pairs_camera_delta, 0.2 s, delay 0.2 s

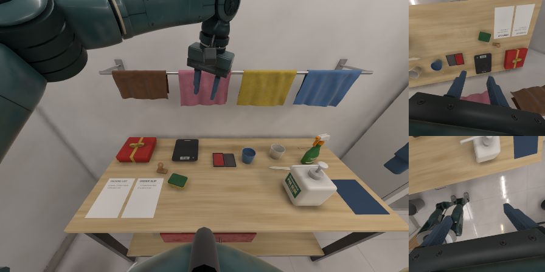R 392 51 235, 0 79 62, 100 0 0, 110. L 1 -136 426, -15 64 76, -93 -35 12, 44. Base. Head 0 38. Camera 1427, 0 -79 -62

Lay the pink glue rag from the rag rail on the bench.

R: position x=+0 y=+0 z=+0 | L: position x=-21 y=-30 z=+25 rotation rx=+7.2 ry=+5.6 rz=+13.7 grip=-4
